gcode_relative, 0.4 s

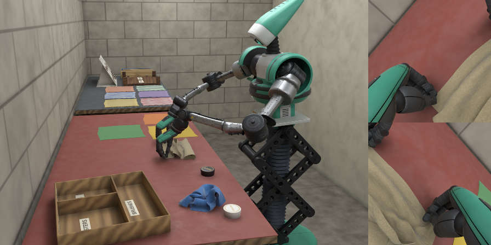R 546 -123 12, -4 -1 -100, 97 26 -4, 0, tips 13 62 113, 20 50 122, 3 52 122, -13 53 122, -28 55 110. L 565 81 16, -3 1 -100, -97 25 4, 0, tips 15 -45 125, 21 -56 126, 4 -52 126, -13 -50 121, -28 -50 110. Base. Camera 742 1686 641, -16 -95 -28, -99 16 0

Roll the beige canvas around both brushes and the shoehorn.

T1 G91 G1 X-0.1 Y-0.1 Z0.5
T1 M100 (thumb) -0.7 1.1 -0.1
T1 M100 (middle) -0.2 -1.2 -0.1
T1 M100 (ring) 0.0 -1.1 -0.1
T1 M100 (little) -0.4 -1.1 0.0
T2 G91 G1 X1.6 Y-0.1 Z2.0 A-0.1 B-0.3 C0.1 S0.0
T2 M100 (thumb) 1.1 -9.4 -3.2
T2 M100 (index) -1.1 5.5 -1.6
T2 M100 (middle) 0.0 1.5 -0.2
T2 M100 (ring) 0.0 1.1 0.0
